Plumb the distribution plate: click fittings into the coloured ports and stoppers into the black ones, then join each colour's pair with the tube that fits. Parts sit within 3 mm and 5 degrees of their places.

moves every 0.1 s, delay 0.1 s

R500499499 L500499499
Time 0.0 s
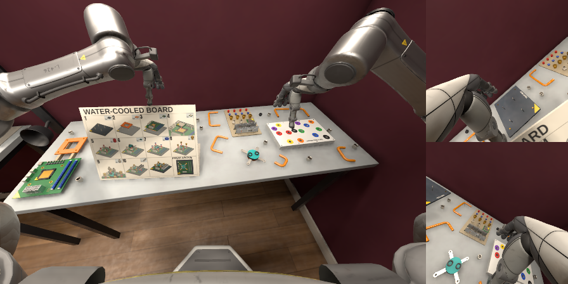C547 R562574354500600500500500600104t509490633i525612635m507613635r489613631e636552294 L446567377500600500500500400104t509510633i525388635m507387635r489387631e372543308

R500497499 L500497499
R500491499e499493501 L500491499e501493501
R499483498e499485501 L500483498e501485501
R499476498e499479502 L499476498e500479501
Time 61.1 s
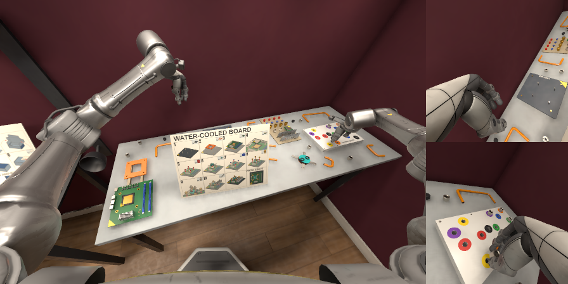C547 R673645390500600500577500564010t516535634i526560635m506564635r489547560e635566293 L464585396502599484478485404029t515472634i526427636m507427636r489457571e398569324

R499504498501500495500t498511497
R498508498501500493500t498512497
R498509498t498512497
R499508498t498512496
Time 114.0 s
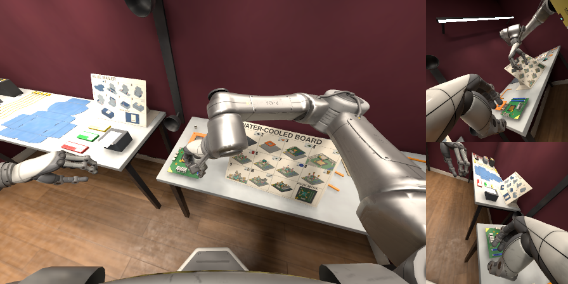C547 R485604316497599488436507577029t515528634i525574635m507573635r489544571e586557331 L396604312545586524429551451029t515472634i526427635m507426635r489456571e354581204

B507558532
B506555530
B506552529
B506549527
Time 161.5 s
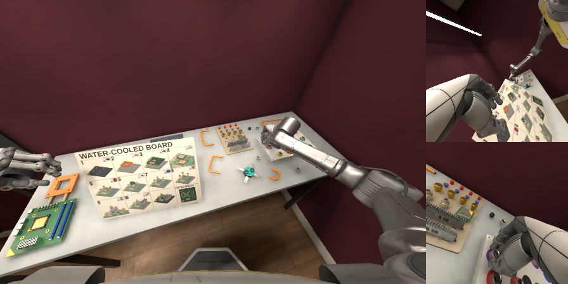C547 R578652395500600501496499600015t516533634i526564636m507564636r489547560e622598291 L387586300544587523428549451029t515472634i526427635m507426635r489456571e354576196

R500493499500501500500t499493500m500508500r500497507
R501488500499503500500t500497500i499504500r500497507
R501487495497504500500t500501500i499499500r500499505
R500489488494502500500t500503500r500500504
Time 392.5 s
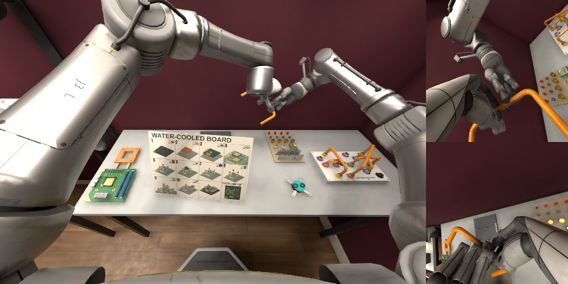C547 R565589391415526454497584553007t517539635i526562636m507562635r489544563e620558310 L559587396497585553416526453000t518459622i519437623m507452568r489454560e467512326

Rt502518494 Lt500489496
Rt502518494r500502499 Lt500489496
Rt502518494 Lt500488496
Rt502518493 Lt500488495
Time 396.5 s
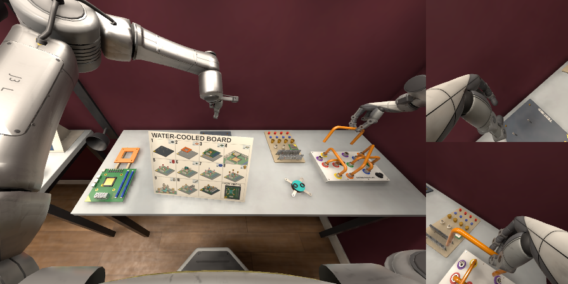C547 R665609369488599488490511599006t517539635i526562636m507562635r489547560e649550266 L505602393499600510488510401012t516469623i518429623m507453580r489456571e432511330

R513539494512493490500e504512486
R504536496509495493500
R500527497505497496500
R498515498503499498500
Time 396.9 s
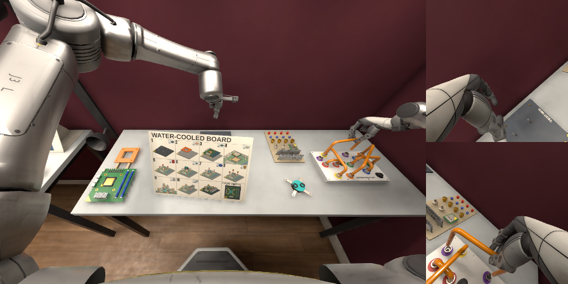C547 R670623368499600499483500599006t517539635i526562636m507562635r489547560e650553261 L505602394499600510488510401012t516469623i518429623m507453580r489456571e432511330

R498505498501500499500
hold
hold
R499501498501501501500
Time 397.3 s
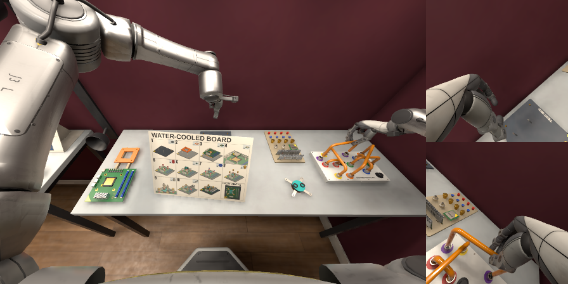C547 R670625368501600501483499598006t517539635i526562636m507562635r489547560e650555260 L505602394499600510488510401012t516469623i518429623m507453580r489456571e432511330

R501504497502502502500
R501506497502502501500
R499505499
R498504499
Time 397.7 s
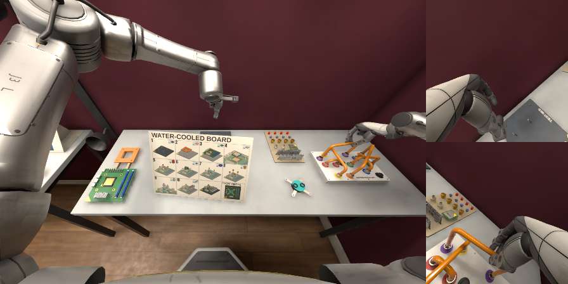C547 R670628367499600503485497599006t517539635i526562636m507562635r489547560e650556260 L505602394499600510488510401012t516469623i518429623m507453580r489456571e432511330

R498503499
R499503498
R499503498
R499502499
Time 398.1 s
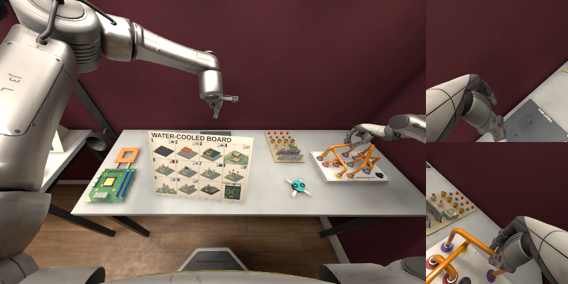C547 R670630367499600503485497599006t517539635i526562636m507562635r489547560e650558260 L505602394499600510488510401012t516469623i518429623m507453580r489456571e432511330

R499501499
hold
hold
hold
R499502499t503519493i498490496
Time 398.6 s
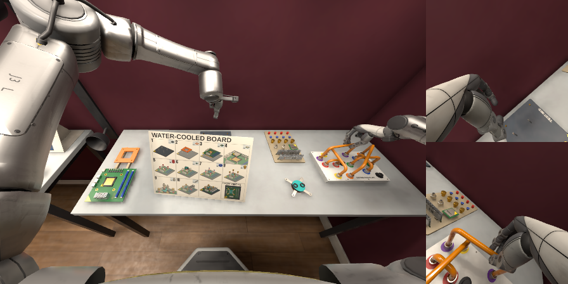C547 R670631367499600503485497599006t517539635i526562636m507562635r489547560e650558260 L505602394499600510488510401012t516469623i518429623m507453580r489456571e432511330

R498504499499500501500
R498505498
R498505499
hold
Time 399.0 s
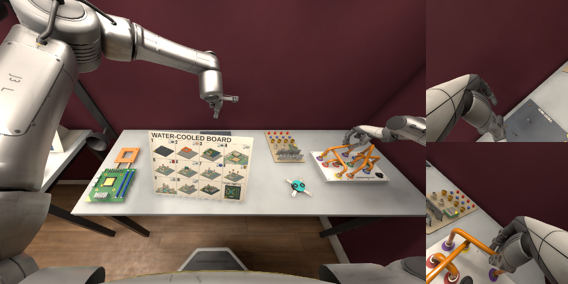C547 R670633367498600502485497599006t517539635i527562636m507562635r489547560e650559261 L505602394499600510488510401012t516469623i518429623m507453580r489456571e432511330

R498501498
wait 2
R498500498t502510497i499495498m499496498
R498499498t500501500i500500501m500499500
Rt500499500i500501500m500501500
R498499499
Rt500500499i500501499
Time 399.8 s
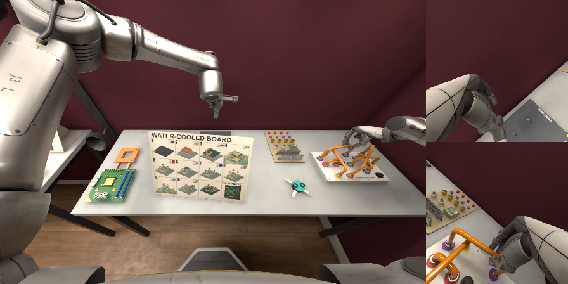C547 R670633367498600502485498599010t516537635i527563636m507564635r489547560e650560261 L505602394499600510488510401012t516469623i518429623m507453580r489456571e432511330

Rt500499500m500501500
Rt499495500i500505500m500505500
R499497498t499492500i499508500m500509500r500498505
R499496498m500507500
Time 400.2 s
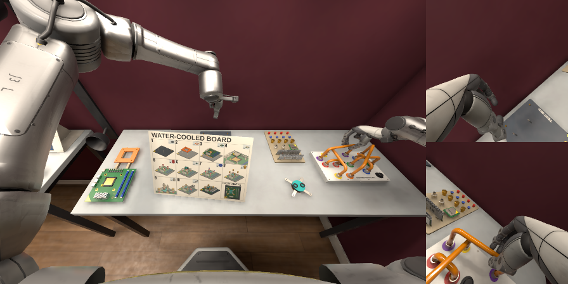C547 R670633367498600502485498599017t516534635i527567636m507567635r489547561e650560261 L505602394499600510488510401012t516469623i518429623m507453580r489456571e432511330

R499495499t500497500m500503500r500499506
R499491499r500499506
R499486499
R499483499r500499503
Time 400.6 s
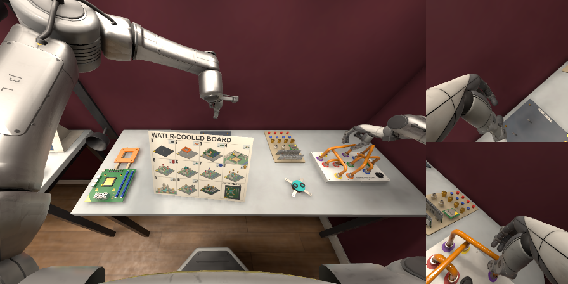C547 R670630367498600502485498599026t515529635i526572636m507572635r489544570e650558260 L505602393499600510488510401012t516469623i518429623m507453580r489456571e432511330

R499484499
R499490499
hold
hold
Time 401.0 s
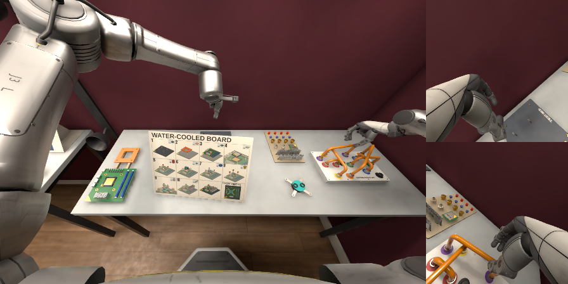C547 R670626367498600502485498599026t515529635i526572636m507572635r489544571e651556260 L505602394499600510488510401012t516469623i518429623m507453580r489456571e432511330

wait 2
R487497502500499500500t500497500i499503500m500503500 L502502499
R475497507499498499500t499494500i499506500m500506500 L505505500499501499500t500502499i500499500
R462497513499497498500t499491499i500509499m500509500 L507508501498502499500t499505499i499495500
R453496517499496498500t498490499i500510499m500510500 L507509501498502499500t499508500i499492500
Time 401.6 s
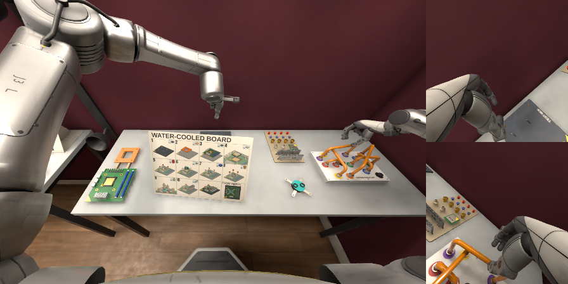C547 R665625369499600502484498599032t515526635i525575636m507575635r489544571e650556261 L506603394500600509487509401012t516470622i518429623m507453580r489456571e433513330

R448495519499495498500t498490500i500511500m500510500 L510512502498502499500t498510500i498490500
R447496518498495498500t498489500i500511500m500511500e493507521 L512513502498503498500t498511503i499490503
R447496518498495498500t499491500i500508500m500509500 L513514502498503498500t498510506i500490507
R447495519499496498500i500505500 L513513501498503498500t497513509i500494508
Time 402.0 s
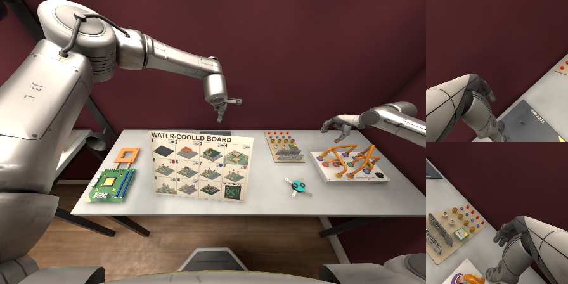C547 R645624377502600499477501597059t512514634i525589635m507588635r489544571e649557266 L511608395501600506484506402029t514481623i516417625m507453580r489456571e436518332

R447495519499496498500 L512511501498503498500t498508507i500493507
R447496518499495498500 L511512501t499503504
R450496517499495498500 L508510501499502499500t500500501
R456496515499496498500 L507508500499502499500t500499500
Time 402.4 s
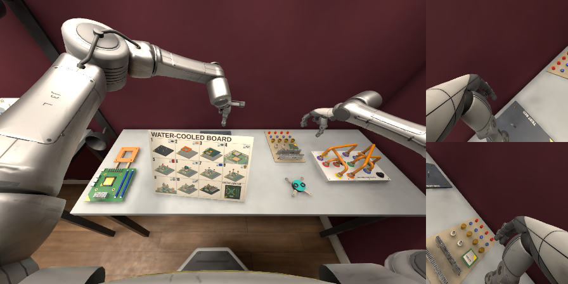C547 R620622387506600497470505595069t512508634i526594635m507594635r489544571e643563280 L518614396503600502480503402046t512492633i516406634m507453580r489456571e441525334

R464496512 L506505500499502499500t500501500
R475498508500498499500 L505504500t500501500
R487498503
L500500498500500499500
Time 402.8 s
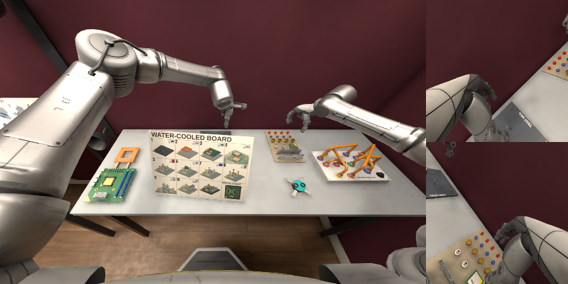C547 R608621392508600496467506594069t512508634i526594635m507594635r489544571e639565285 L520616396504600500477501403046t512492633i516406634m507453580r489456571e442528334

L499499498
hold
hold
hold
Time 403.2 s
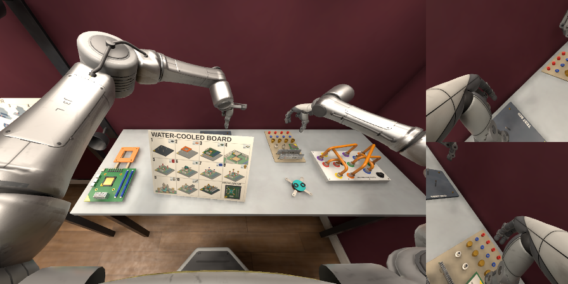C547 R607621392508600496466506594069t512508634i526594635m507594635r489544571e639565286 L520616396505600500477501403046t512492633i516406634m507453580r489456571e442528334

L499499499
hold
hold
hold
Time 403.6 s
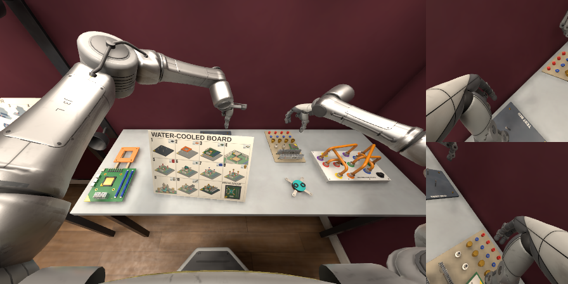C547 R607621392508600496466506594069t512508634i526594635m507594635r489544571e639565286 L520617396505600500477501403046t512492633i516406634m507453580r489456571e442528334

hold
hold
